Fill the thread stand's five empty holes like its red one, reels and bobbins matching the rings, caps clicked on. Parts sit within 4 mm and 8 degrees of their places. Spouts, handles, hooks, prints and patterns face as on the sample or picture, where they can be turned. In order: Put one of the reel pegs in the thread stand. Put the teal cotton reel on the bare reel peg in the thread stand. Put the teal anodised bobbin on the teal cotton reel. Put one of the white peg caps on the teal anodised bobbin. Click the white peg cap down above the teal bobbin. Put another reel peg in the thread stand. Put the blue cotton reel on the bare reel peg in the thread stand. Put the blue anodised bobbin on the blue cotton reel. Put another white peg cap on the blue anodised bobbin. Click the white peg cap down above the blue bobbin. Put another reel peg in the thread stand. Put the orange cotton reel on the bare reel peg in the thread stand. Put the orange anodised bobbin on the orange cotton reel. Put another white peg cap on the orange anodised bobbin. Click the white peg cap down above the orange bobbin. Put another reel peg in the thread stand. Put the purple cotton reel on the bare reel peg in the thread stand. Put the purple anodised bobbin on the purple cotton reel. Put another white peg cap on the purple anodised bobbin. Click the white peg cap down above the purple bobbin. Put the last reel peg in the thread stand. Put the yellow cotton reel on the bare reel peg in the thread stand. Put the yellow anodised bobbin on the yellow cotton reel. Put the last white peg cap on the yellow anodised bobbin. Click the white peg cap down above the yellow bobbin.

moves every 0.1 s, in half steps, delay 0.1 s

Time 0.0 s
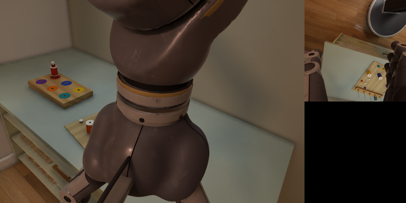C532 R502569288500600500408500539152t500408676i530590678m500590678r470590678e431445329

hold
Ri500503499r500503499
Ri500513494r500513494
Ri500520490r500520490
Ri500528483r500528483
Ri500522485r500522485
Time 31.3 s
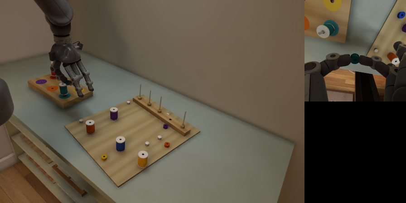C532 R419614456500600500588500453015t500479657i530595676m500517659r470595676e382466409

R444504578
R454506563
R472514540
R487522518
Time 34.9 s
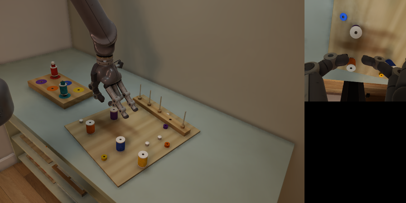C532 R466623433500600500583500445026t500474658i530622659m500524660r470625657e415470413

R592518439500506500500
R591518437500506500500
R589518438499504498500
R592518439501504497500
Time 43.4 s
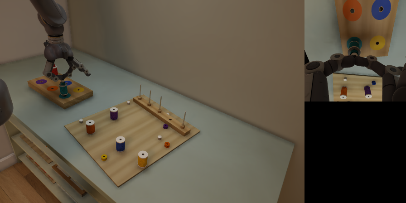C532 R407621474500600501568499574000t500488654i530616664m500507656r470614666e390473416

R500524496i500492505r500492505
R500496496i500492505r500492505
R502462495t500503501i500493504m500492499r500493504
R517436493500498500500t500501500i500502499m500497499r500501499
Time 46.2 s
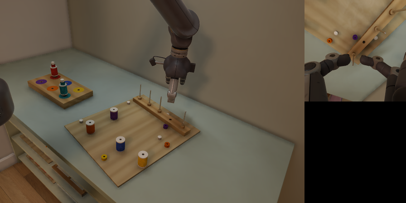C532 R532611434500600499518501598019t500478658i530619662m500520660r470625657e463481394

R568532479500494500500
R539536488i500503497
R513530495i500507494
R502516499501500497500
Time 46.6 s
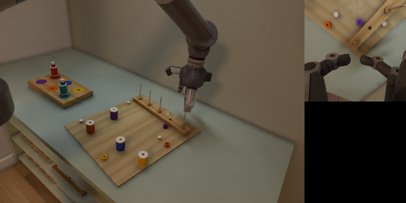C532 R544617430499600499513501599019t500478658i530617663m500520660r470625657e472492391

Ri500508493
Ri500503497
hold
R499502503
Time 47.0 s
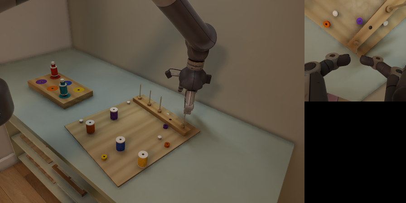C532 R544619429500600499514501599019t500478658i530625657m500520660r470625657e473493391

R498522505502500499500
R499548507
R500576504
R501588502t500504500m500496500
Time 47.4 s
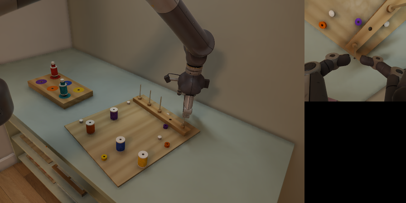C532 R544626431500600500514500599019t500478658i530625657m500520660r470625657e474496392

R500572500t500505500m500495500
R500546500502500499500m500495500
R500520500t500504500m500495500
R500506500t500503500m500495500
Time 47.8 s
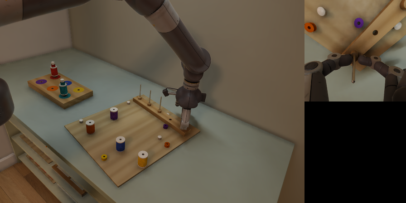C532 R544639431500600500514500599010t500482658i530625657m500515660r470625657e477507394

Rt500503500m500495500
Rt500504500m500495500
Rt500504500m500495500
Rt500500499i500499501m500498499
R499498498t500502497i500495504m500495496r500497502
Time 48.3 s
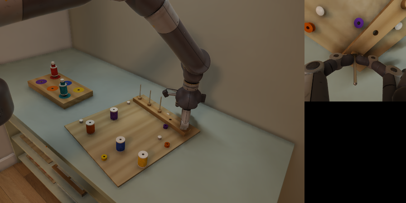C532 R544640431500600500514500599002t500485659i530625657m500510661r470625657e477508393

R499486498t500504496i500493506m500492494r500493506
R500472500t500504497i500492506m500493495r500493506
R498456501t500505498i500492506m500493496r500492506
R495444503i500492506m500493497r500492506
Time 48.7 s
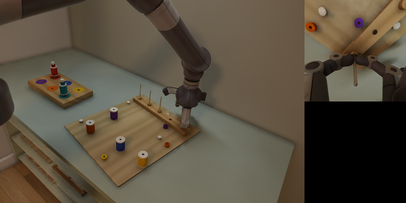C532 R544637431501600500514500599001t500485657i530618662m500509659r470619662e477505393

R484424509i500492505r500492506
R467412515i500492505r500492505
R446418527t500504498i500492505r500492505
R429434536i500492505
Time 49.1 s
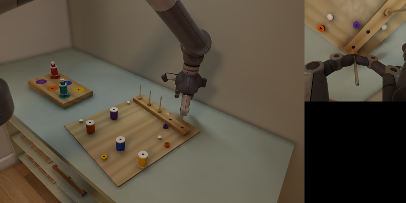C532 R541621432501600501514499599000t500486657i530608669m500510660r470610669e472492392

R415456544i500492505r500494503e442446522
R409472547i500492504r500495503e442458527
R405488547e446468527
R403498548i500496502m500492496r500496502e450476525
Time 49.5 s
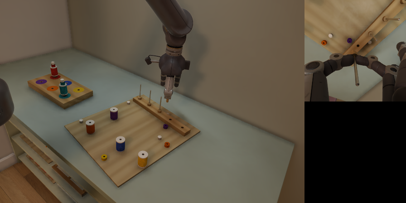C532 R523610441501600501514499599000t500486657i530599674m500510660r470602673e459480396

R403506548e451484527
R404510549e452488528
R404510549e452490528
R403512548499500503500i500499500r500498500e452494528
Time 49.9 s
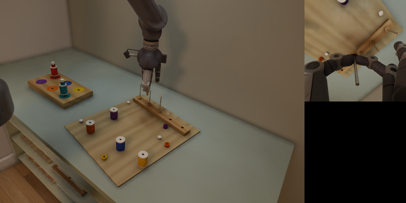C532 R502611452501600500514500599000t500486657i530596676m500509660r470598675e448475402

R405512547
R406512548r500497501
R403512548
R403512548
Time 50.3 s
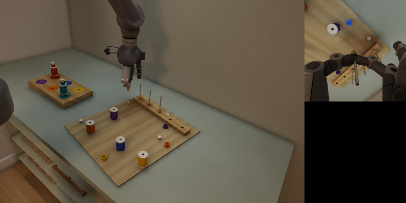C532 R481614463500600500514500599000t500486657i530594676m500509660r470595676e437474409

R403512548
R403512548
R406512548
R406512548
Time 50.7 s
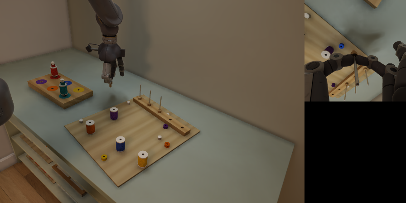C532 R459616474500600500514500599000t500486657i530594676m500509660r470594676e426476414

R405512547
R405512547
R403512548
R403512548
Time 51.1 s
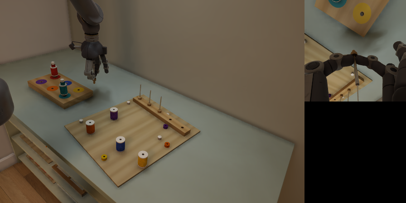C532 R438619484500600500514500599000t500486657i530594676m500509660r470594676e414479420

R405512547
R406512548
R406514548e441534518
R407516546
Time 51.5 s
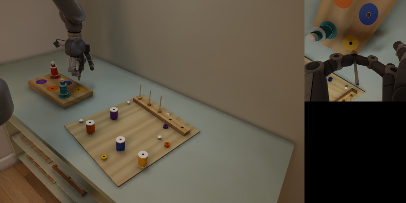C532 R417622495500600499514501599000t500486657i530594676m500509660r470594676e402485424

R421526538
R441538529
R468538517503500501500
R488530507
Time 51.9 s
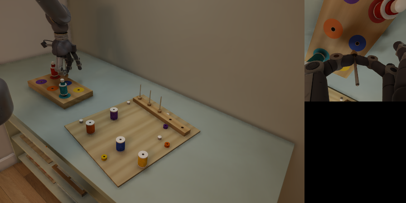C532 R400628504500600499514501599000t500486657i530594676m500509660r470594676e392495429

R497516499
R500504500
hold
hold
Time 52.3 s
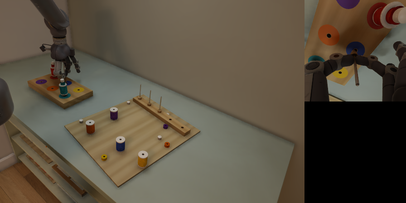C532 R398632505500600500514500599000t500486657i530594676m500509660r470594676e391498430

R502500499
R502504499505500497500
R503508501509500495500
R501508502512500496500
R501508502508500498500
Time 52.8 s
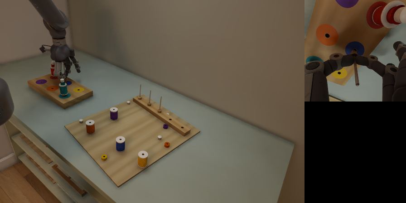C532 R398633505501600504514496599000t500486657i530594676m500509660r470594676e390497429

R501510502
R500512500
R500512500
R501514497
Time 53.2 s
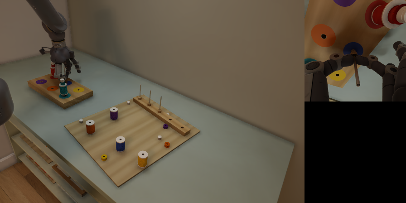C532 R398635505502600507514492599000t500486657i530594676m500509659r470594676e390498429

R502516499
R500518500
R500518500
R502520499
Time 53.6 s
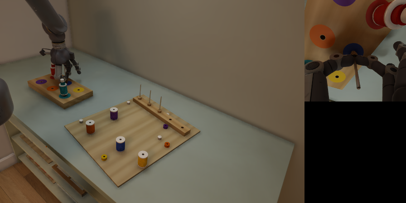C532 R398637505502600507514492599000t500486656i530594676m500509659r470594676e390499430

R502522499t500503500m500492496
R502524499
R500522500
R500522500
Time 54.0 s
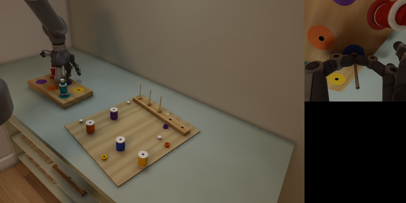C532 R398639505502600507513492599000t500486656i530594676m500509659r470594676e390501430

R502524499
R502526499
hold
hold
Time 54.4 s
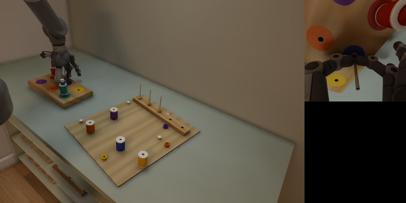C532 R398640505502600508514492599000t500486655i530594676m500509658r470594676e390501431

R500516500t500503501m500495499
R500508500t500501500m500498500
R502496499t500499500m500501500
R502486499t500497500m500502500
R500486500t500496499m500503499
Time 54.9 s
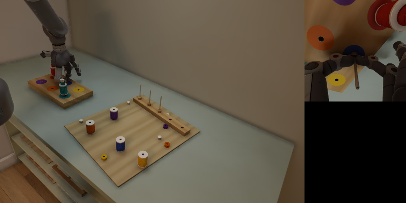C532 R398639505502600507513493599003t500485655i530594676m500511659r470594676e390501430

R500492500m500503499
Rt500498500
Rt500499501i500511494m500504501r500511494
R502496499t500499502i500517491m500504502r500517491
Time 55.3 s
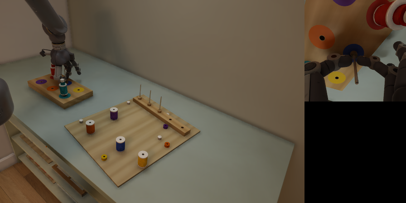C532 R398637505502600507514492599009t500482655i530595676m500514658r470594676e390499430

R502478499t500499502i500517490m500504502r500517491
R500456500t500499502i500516490r500516490
R500426500i500513490r500514489
R501406497t500499501i500511492r500511491
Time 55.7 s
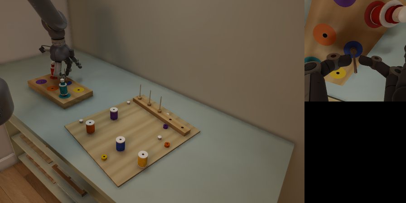C532 R398631505502600507514492599014t500480657i530616664m500518660r470615665e390496429

R512410484499498498500
R525430466499496498500t500496501i500504497m500504501
R545460444498492501500t500488500m500513500
R561486424498488501500t500487500m500514500r500501499
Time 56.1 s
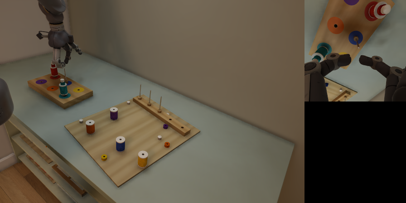C532 R402613500503600508511492599018t500478658i530625657m500520660r470624658e391481422

R570504415498486501500m500510500
R571510412496486500500
R569510413496484500500
R569510413497484499500
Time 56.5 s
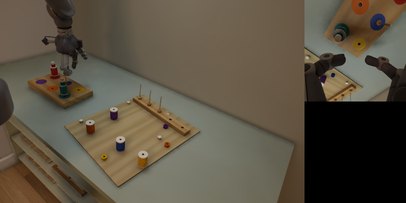C532 R417614481502600507500493600041t500467657i530625657m500531660r470624657e402470415

R571510412498486501500
R571510412496486502500
R569510413496486500500e549484473
R569512413496486500500
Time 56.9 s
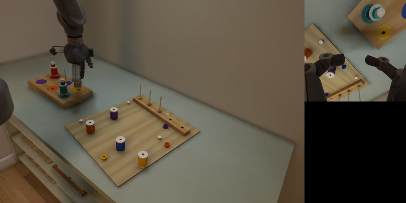C532 R432616462500600506488494599042t500466657i530625657m500532660r470625657e415464408

R567512414496486500500
R570510415496486500500
R571510412497486499500
R568510411497486499500
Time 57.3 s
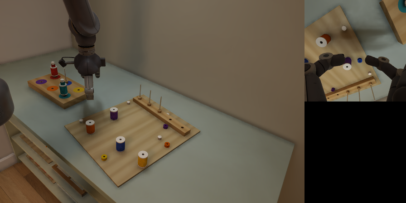C532 R448618443500600503477497597042t500466657i530625657m500532660r470625657e427461401

R569510413496486500500
R570510415496486500500
R571510412497486499500
R569510413497486499500
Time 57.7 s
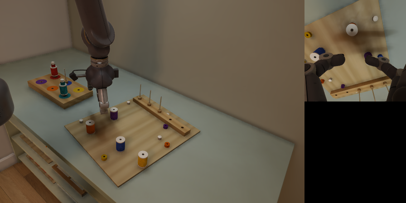C532 R463621423500600501466499594042t500466657i530625657m500532660r470625657e440460392

R569510413497486499500
R567514414499486498500
R558526426499490498500
R546536441498494501500
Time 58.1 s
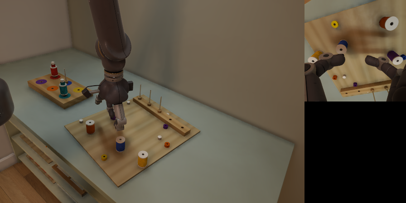C532 R478624404500600501456499590042t500466657i530625657m500532660r470625657e453461381

R528538467498496501500
R511530487499498498500
R501516497
hold
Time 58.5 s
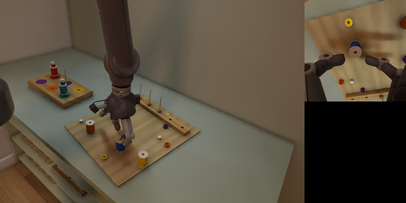C532 R483631398500600500454500589042t500466657i530625657m500532660r470625657e462467378

R500500500
hold
R500504500
R498520501
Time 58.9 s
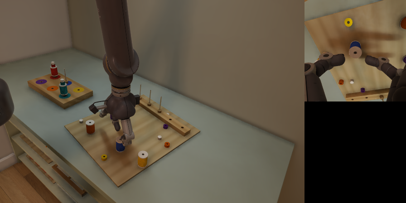C532 R483631398500600500454500589042t500466657i530625657m500532660r470625657e462467379

R498538501t500506500m500496500
R498542501m500495500
R498534501t500506500m500495500
R500518500m500495500
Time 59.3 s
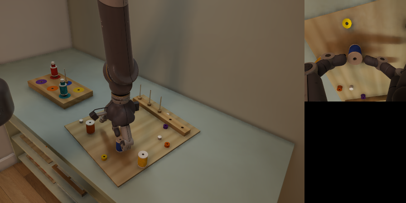C532 R482639398500600500454500589034t500470657i530625657m500528660r470625657e465473382

Rt500503500m500495500
Rm500499500
R500500500t500499500m500498499r500499501
Rt500501498i500496503m500495497r500494505
Rt500503498i500492507m500491496r500493506
